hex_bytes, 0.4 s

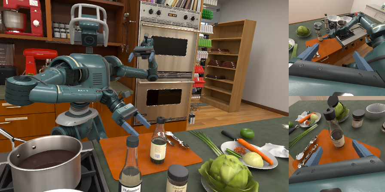R 9 307 685, 76 54 -36, -44 2 -90, 95. L -23 48 1053, -21 48 -85, -95 9 29, 110. Camera 1337, 2 24 97, 100 -6 0

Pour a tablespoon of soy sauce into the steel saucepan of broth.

7FF834B5A724A058583A3800800800800800800000
